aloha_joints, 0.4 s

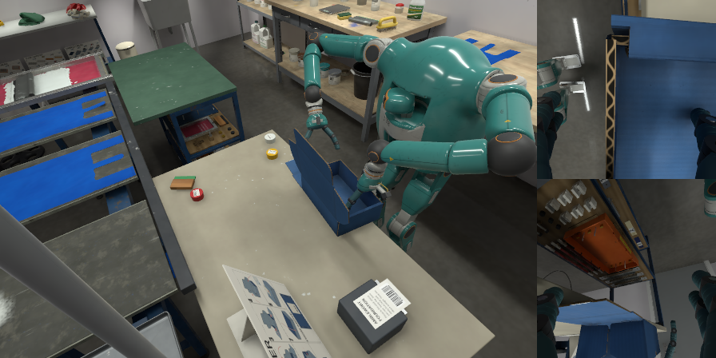R joints 27 88 -43 133 82 -31 -110, 337 -204 4, 26 60 -76, -91 41 1, 126, tips 0 -75 145, 12 74 146, -12 74 147. L joints 97 58 -97 115 84 -63 -108, 412 135 10, 6 -5 -100, 99 -12 6, 126, tips 0 76 145, 12 -75 147, -12 -75 146. Torso joints 470. Base. Camera 979 590 817, -31 -65 -69, -86 50 -9
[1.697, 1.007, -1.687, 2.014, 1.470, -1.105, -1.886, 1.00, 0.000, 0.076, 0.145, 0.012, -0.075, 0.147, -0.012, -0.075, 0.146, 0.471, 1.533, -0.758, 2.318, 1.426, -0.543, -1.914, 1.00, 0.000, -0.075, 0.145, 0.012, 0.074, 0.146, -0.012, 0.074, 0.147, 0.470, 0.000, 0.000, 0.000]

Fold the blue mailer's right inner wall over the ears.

[1.676, 0.965, -1.696, 1.921, 1.575, -1.130, -1.988, 0.94, 0.000, 0.057, 0.151, 0.012, -0.075, 0.147, -0.012, -0.074, 0.146, 0.428, 1.489, -0.780, 2.278, 1.387, -0.472, -1.941, 1.00, 0.000, -0.075, 0.145, 0.012, 0.074, 0.146, -0.012, 0.074, 0.146, 0.469, 0.000, 0.000, 0.000]
